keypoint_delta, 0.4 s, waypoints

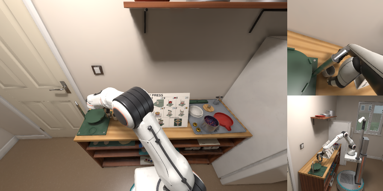R -253 687 569, 1 100 0, 47 0 88, 74, tips 21 19 177, 34 114 178, 9 114 178, -14 57 94, -30 56 85. Base. Camera 774, 0 65 76, 100 0 0

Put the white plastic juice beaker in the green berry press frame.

R501530500502499505498499497t500505500i500497500m500498500r500500500l500500500 B500500500
